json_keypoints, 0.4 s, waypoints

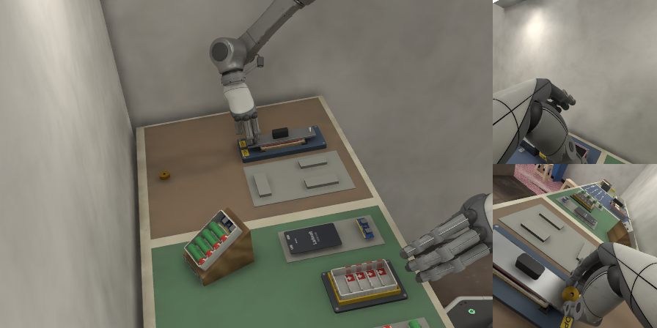R 329 -682 50, -2 -1 -100, 46 89 -1, 19, tips 15 30 134, 26 66 135, 6 64 135, -11 47 60. L 610 68 341, 53 -61 -59, -85 -35 -40, 104, tips 9 10 133, 25 -112 135, 7 -113 135, -11 -113 131. Base. Camera 1149 425 944, -48 -66 -58, -76 64 -10
{"right": {"points": [331.0, -681.3, 170.1, 320.0, -699.4, 50.4, 337.8, -664.9, 49.8], "thumb": [15.2, 30.0, 133.7], "index": [25.6, 65.7, 134.9], "middle": [6.3, 64.3, 134.7], "ring": [-10.7, 46.7, 60.4]}, "left": {"points": [546.2, 141.0, 411.0, 557.6, 46.3, 315.5, 662.3, 89.1, 365.6], "thumb": [8.8, 9.9, 133.1], "index": [24.9, -112.5, 134.8], "middle": [6.5, -112.5, 135.3], "ring": [-11.3, -113.2, 131.3]}, "base": [0.0, 0.0, 0.000]}

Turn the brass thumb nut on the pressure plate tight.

{"right": {"points": [330.4, -683.7, 169.6, 318.0, -685.4, 49.7, 341.7, -681.7, 49.6], "thumb": [15.2, 41.3, 130.8], "index": [24.3, 59.6, 133.0], "middle": [6.3, 59.4, 132.7], "ring": [-10.7, 46.0, 60.7]}, "left": {"points": [546.5, 140.8, 411.1, 558.0, 46.3, 315.4, 662.6, 89.2, 365.5]}, "base": [0.0, 0.2, 0.000]}
